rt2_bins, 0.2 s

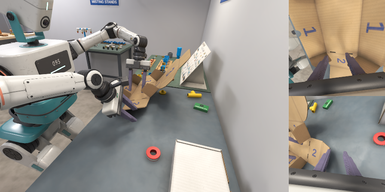R 518 -88 876, 43 43 -79, 11 -90 -43, 46. L 494 125 882, -3 -29 -96, 100 -10 0, 63. Base. Camera 612 -553 1255, -9 85 -52, 99 12 3

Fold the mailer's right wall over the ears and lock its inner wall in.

0 130 131 121 75 107 100 163 128 128 128 128 128 128 129 128 128 128
